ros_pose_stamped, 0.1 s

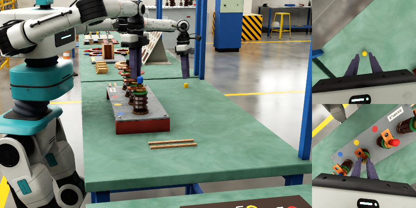R 418 32 177, 0 0 -100, 38 92 0, 18. L 571 567 64, 10 -2 -99, -17 -99 0, 37. Base. Camera 761 -1531 532, -16 95 -28, 99 17 0
right_pose: {position: {x: 0.4180, y: 0.0320, z: 0.1767}, orientation: {x: -0.196, y: -0.981, z: 0.000, w: 0.001}}
right_gripper: {position: 0.0183}
left_pose: {position: {x: 0.5711, y: 0.5675, z: 0.0642}, orientation: {x: 0.995, y: -0.084, z: 0.050, w: 0.005}}
left_gripper: {position: 0.0373}
base: {forward: 0.0000, left: 0.0000, turn_left: 0.000}

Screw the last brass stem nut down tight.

right_pose: {position: {x: 0.4180, y: 0.0319, z: 0.1768}, orientation: {x: -0.428, y: -0.904, z: -0.001, w: 0.001}}
right_gripper: {position: 0.0003}
left_pose: {position: {x: 0.5711, y: 0.5673, z: 0.0643}, orientation: {x: 0.995, y: -0.084, z: 0.050, w: 0.005}}
base: {forward: -0.0002, left: 0.0000, turn_left: 0.000}
